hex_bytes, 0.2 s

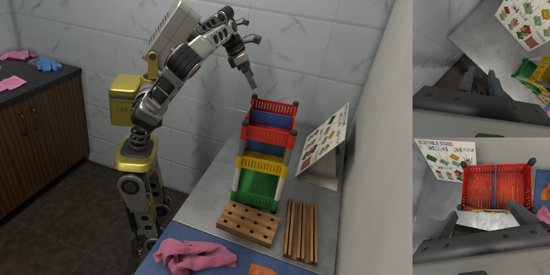R 212 455 1189, 56 83 -2, -2 -1 -100, 110. L 201 493 1593, 41 91 7, 16 0 -99, 30. Base. Camera 936, 4 52 85, 100 -9 0

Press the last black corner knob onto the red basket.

done
